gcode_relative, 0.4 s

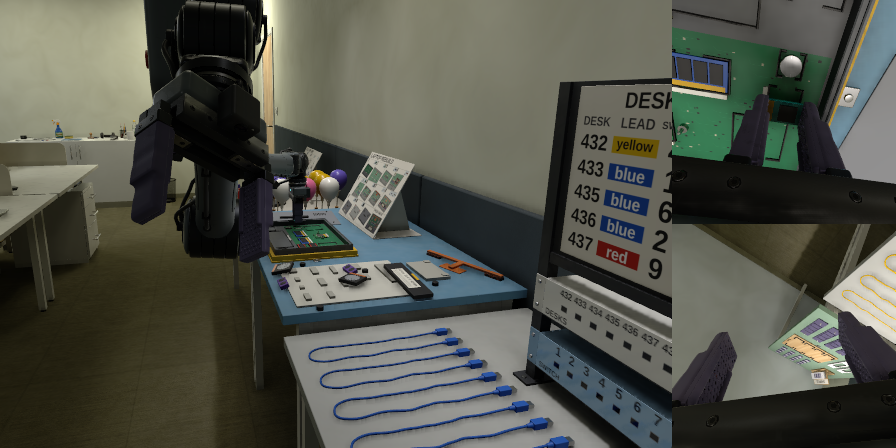R -14 -706 389, -10 -67 -74, 75 43 -49, 94. L 331 642 55, 0 0 -100, 0 100 0, 29. Base. Camera -19 -1100 490, 27 93 -25, 96 -27 1

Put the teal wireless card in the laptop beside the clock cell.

T2 G91 G1 X-0.4 Y0.0 Z-11.6 A-0.4 B-0.3 C0.0 S23.2
